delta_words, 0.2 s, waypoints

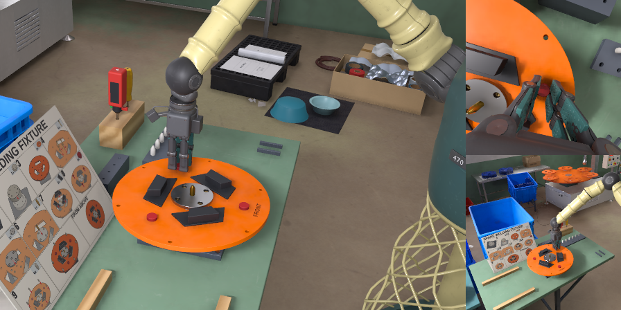R -65 797 1294, 0 100 0, 22 0 98, 20. Base. Camera 911, 4 51 86, 100 -9 0

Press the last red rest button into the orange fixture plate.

R down 5 near 1 tipaway 0 close 20 B500500500
